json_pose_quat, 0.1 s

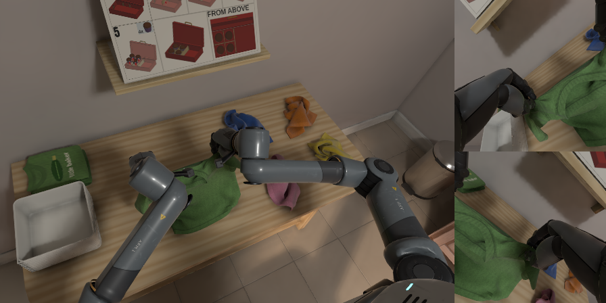R 614 -56 1004, 2 0 -100, 100 2 2, 1, tips 18 44 120, 25 61 125, 6 61 125, -13 55 121. L 620 157 1009, 3 0 -100, -100 3 -3, 0, tips 16 -44 121, 24 -57 124, 6 -56 124, -13 -52 121. Base. Camera 175 228 1757, 48 -33 -81, -45 -89 10
{"right": {"position": [0.614, -0.056, 1.004], "rotation": [0.008, 0.700, 0.715, 0.006], "gripper": 0.001, "thumb": [0.018, 0.044, 0.120], "index": [0.025, 0.061, 0.125], "middle": [0.006, 0.061, 0.125], "ring": [-0.013, 0.055, 0.121]}, "left": {"position": [0.620, 0.157, 1.009], "rotation": [0.012, -0.695, 0.719, -0.011], "gripper": 0.000, "thumb": [0.016, -0.044, 0.121], "index": [0.024, -0.057, 0.124], "middle": [0.006, -0.056, 0.124], "ring": [-0.013, -0.052, 0.121]}, "base": [0.000, 0.000, 0.000]}

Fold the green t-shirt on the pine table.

{"right": {"position": [0.629, -0.056, 0.986], "rotation": [0.013, 0.699, 0.715, 0.009], "gripper": 0.000, "thumb": [0.021, 0.069, 0.106], "index": [0.023, 0.039, 0.116], "middle": [0.006, 0.050, 0.119], "ring": [-0.013, 0.054, 0.121]}, "left": {"position": [0.634, 0.157, 0.991], "rotation": [0.016, -0.698, 0.716, -0.016], "thumb": [0.022, -0.073, 0.105], "index": [0.022, -0.037, 0.115], "middle": [0.006, -0.046, 0.120]}}
